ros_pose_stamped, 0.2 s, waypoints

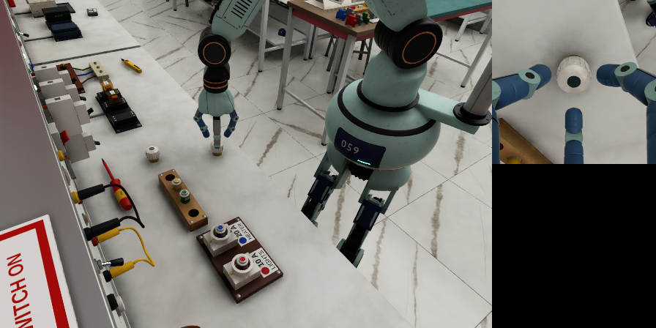R 333 -301 60, -1 0 -100, -25 97 1, 47, tips 0 -32 147, 27 16 146, -28 16 147. Base. Camera 856 199 607, -60 -45 -67, -64 77 5
pose: {position: {x: 0.3333, y: -0.3006, z: 0.0602}, orientation: {x: 0.128, y: -0.992, z: -0.003, w: 0.003}}
gripper: {position: 0.0472}
thumb: {thumb_x: 0.0000, thumb_y: -0.0315, thumb_z: 0.1470}
index: {index_x: 0.0273, index_y: 0.0156, index_z: 0.1465}
middle: {middle_x: -0.0276, middle_y: 0.0157, middle_z: 0.1470}
base: {forward: 0.0000, left: 0.0000, turn_left: 0.000}

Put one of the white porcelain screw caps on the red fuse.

pose: {position: {x: 0.3326, y: -0.3012, z: 0.0442}, orientation: {x: 0.128, y: -0.992, z: -0.002, w: 0.002}}
gripper: {position: 0.0467}
index: {index_x: 0.0266, index_y: 0.0159, index_z: 0.1467}
middle: {middle_x: -0.0276, middle_y: 0.0155, middle_z: 0.1470}
